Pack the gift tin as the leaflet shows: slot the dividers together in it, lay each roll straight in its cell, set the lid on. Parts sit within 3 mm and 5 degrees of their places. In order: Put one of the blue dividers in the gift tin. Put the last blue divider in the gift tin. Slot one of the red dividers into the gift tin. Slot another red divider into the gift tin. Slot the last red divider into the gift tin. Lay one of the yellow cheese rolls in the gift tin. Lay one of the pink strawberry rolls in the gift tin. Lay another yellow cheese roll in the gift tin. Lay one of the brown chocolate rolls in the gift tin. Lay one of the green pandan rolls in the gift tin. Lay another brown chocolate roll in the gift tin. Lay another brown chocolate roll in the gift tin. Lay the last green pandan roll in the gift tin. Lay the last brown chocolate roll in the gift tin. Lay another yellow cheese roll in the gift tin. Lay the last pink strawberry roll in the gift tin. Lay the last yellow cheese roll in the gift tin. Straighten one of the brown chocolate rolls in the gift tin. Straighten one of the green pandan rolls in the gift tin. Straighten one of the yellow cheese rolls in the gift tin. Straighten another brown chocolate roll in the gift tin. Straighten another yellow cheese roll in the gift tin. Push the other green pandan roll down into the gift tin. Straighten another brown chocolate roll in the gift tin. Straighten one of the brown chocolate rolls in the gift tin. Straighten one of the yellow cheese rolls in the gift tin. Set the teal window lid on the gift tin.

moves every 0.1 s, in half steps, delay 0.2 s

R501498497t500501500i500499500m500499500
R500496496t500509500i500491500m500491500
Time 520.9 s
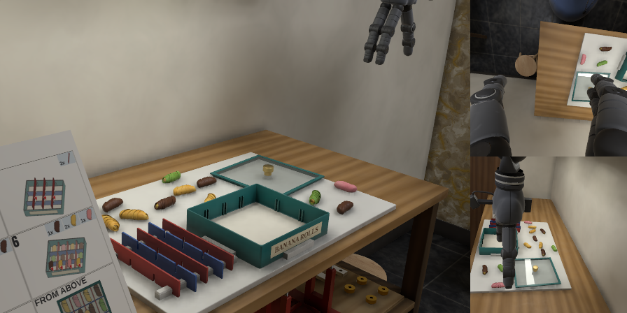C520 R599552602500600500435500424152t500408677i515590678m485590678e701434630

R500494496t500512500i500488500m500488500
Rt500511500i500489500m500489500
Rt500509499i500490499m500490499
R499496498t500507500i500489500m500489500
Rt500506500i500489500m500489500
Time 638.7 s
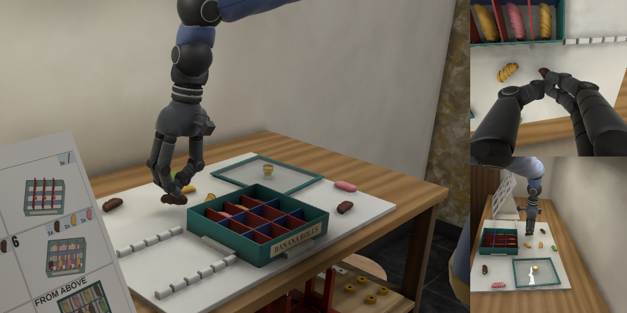C520 R477613523489599491423486438000t500496674i515504676m485504676e582492567

R500520497
R501536498
R503528497
R501508498
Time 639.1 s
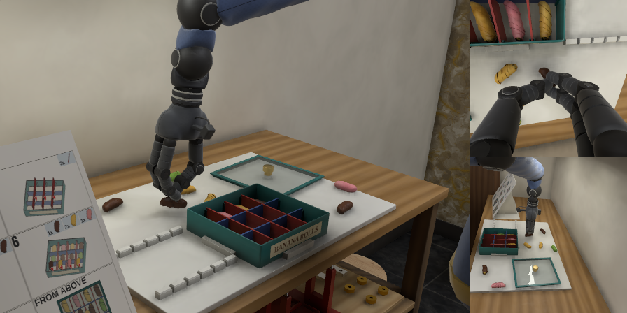C520 R477616522489599491423486437000t500496674i515504676m485504676e582493567

R500496497
hold
hold
Rt500505498i500495498m500495498
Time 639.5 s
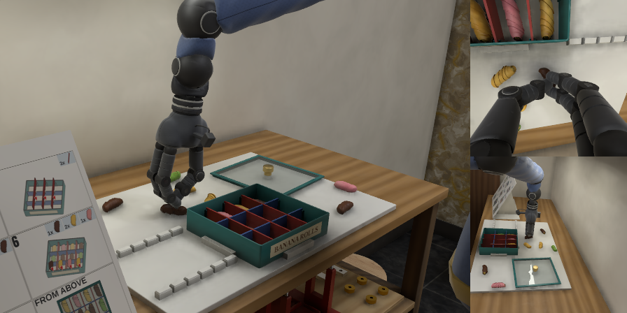C520 R477619523489599491423486438000t500496674i515504676m485504676e582495567

Rt500499500i500501500m500501500
Rt500491502i500507501m500507501
Rt500489503i500509502m500509502
Rt500489503i500508502
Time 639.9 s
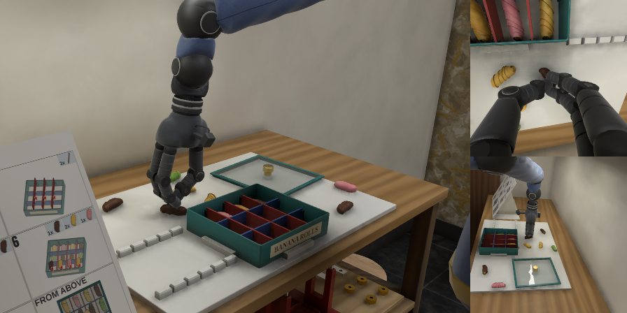C520 R477619523489599491423486438000t500496674i515505676m485505677e582496567

Rt500494502
hold
Rm500501500
hold
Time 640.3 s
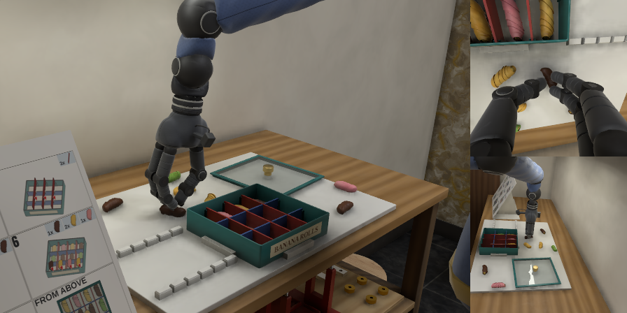C520 R477619523489599491423486438006t500485677i515513678m485512678e582495567

hold
Rt500501500
R500496497
R500494497
R500492497
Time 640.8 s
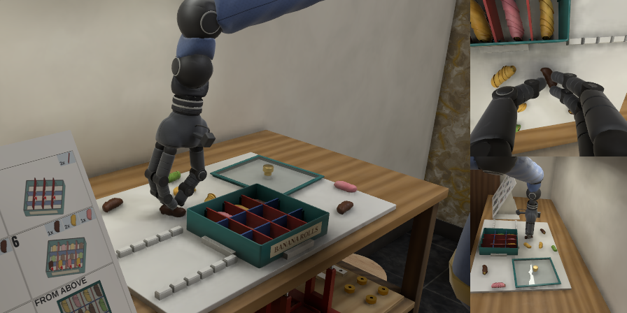C520 R477619523489599491423486438006t500485677i515514678m485513678e582495567

R501490498
R501486498t500497500i500503500m500504500
R500480497
R500474497t500497500m500503500
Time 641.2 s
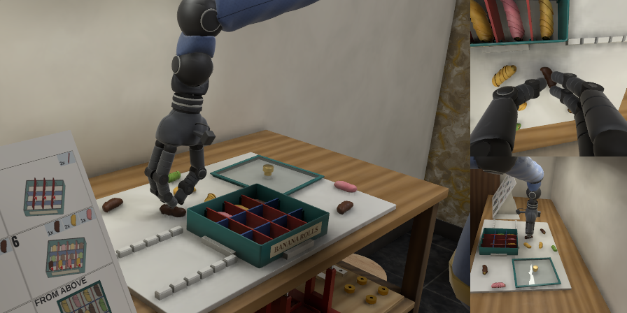C520 R477618523489599491423486438006t500485677i515514678m485513678e582495567

R500466497e503476500
R500460497e503474500
R500470497
hold
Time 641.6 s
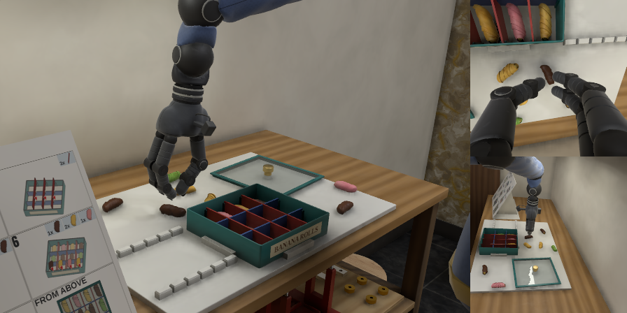C520 R477612523489599491423486438012t500482677i515516678m485516678e582492567

R500498497
hold
hold
hold
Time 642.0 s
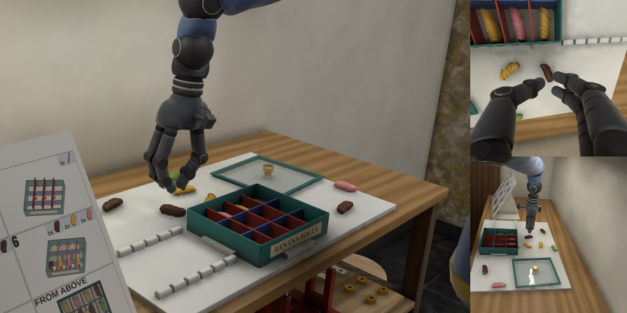C520 R477610523489599491423486438012t500482677i515516678m485516678e583489567

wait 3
R499498494500470500500
R498498493500440500500
R494498492500432500500
R493498489500442500500e471480481
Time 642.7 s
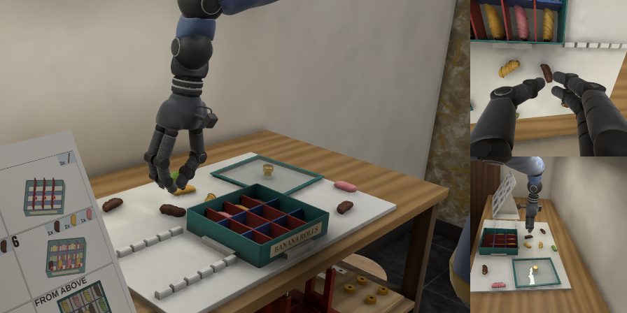C520 R477610522490599490433486427012t500482677i515517678m485516678e582489567

R494496492500466500500
R498496496
hold
hold
